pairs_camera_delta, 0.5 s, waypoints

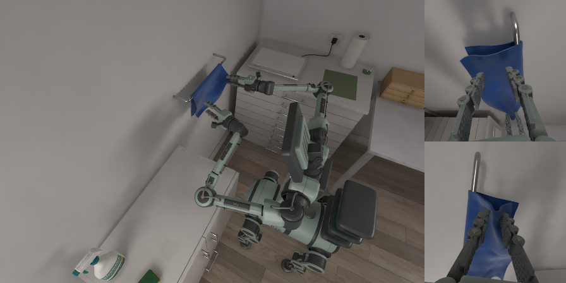R 106 -365 1268, -82 -32 47, 16 67 73, 24. L -20 -176 1131, -62 -50 60, -13 -70 -71, 45. Camera 1901, -1 -60 -80

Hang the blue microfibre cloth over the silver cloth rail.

R: position x=+43 y=+11 z=-3 rotation rx=+0.0 ry=+0.0 rz=+0.1 grip=+65 | L: position x=+34 y=+25 z=-14 rotation rx=+0.0 ry=+0.0 rz=+0.1 grip=+45
